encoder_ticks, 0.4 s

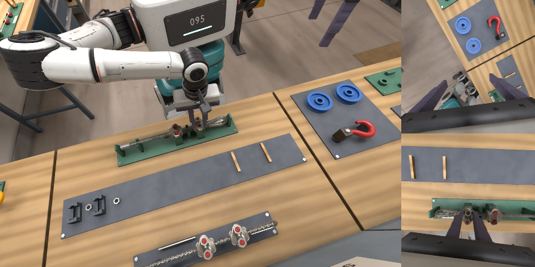R joints 117 31 -110 120 -73 74 97, 354 -101 93, 0 0 -100, -26 -97 0, 28. L joints 144 66 -105 110 -56 115 -70, 327 327 300, 0 0 -100, 88 -47 0, 128. Torso joints 342. Base. Camera 683 -216 646, -46 16 -87, 42 91 -5
3377,2403,793,3417,1223,2894,3157,28,3690,2803,853,3301,1409,3354,1256,128,342,0,0,2048

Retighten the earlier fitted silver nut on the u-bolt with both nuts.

3364,2412,840,3458,1218,2923,2905,28,3690,2803,853,3302,1409,3354,1256,128,342,0,0,2048
